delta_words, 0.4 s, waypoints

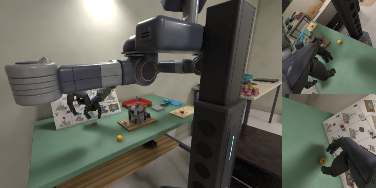R -292 335 745, 1 100 0, -100 1 9, 47, tips 15 16 125, 24 78 125, 6 78 125, -10 40 66, -21 39 59. L -286 235 576, -1 100 0, -96 0 -28, 26, tips 15 -26 124, 24 -68 125, 6 -68 125, -10 -40 66, -22 -39 59. Base. Camera 388, 0 26 97, 100 2 0

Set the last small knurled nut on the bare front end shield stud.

R left 1 down 22 away 2 tipaway 0 close 11t500506500i500495500m500495500r500500500l500500500 L open 1t500500500i500500500m500500500r500500500l500500500 B500500500
